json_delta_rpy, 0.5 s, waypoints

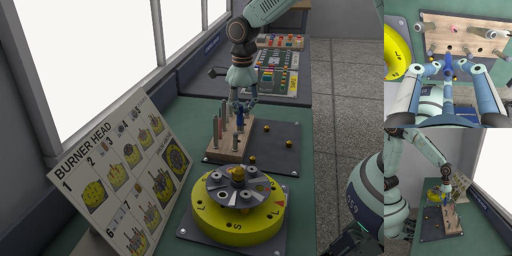R 334 -293 1012, 1 -1 -100, -75 -66 0, 14, tips 0 -15 146, 13 8 145, -13 7 146. Base. Camera 542 529 1448, -5 -86 -51, -99 9 -5

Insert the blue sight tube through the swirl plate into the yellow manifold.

{"arm": {"position": {"x": 4.1, "y": 95.3, "z": 58.6}, "rotation": {"roll": 0.3, "pitch": 0.4, "yaw": 6.8}, "grip": 0.00, "thumb": {"thumb_x": 0.0, "thumb_y": 14.3, "thumb_z": -7.1}, "index": {"index_x": -16.3, "index_y": -10.8, "index_z": -10.2}, "middle": {"middle_x": 17.9, "middle_y": -10.0, "middle_z": -11.0}}, "base": {"forward": -0.1, "left": 0.3, "turn_left": 0.0}}
